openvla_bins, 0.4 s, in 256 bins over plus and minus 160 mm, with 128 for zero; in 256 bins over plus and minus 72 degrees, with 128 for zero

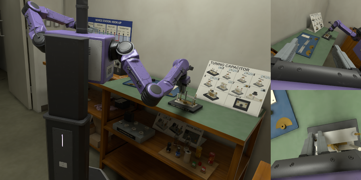R 309 1 1369, 20 70 69, 75 34 -56, 13. L -318 -457 1601, 93 33 -14, -24 30 -92, 94. Base. Camera 511, 9 -94 -32

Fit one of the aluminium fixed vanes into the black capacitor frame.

125 152 137 125 128 126 0 128 128 128 128 128 128 255 128 128 128
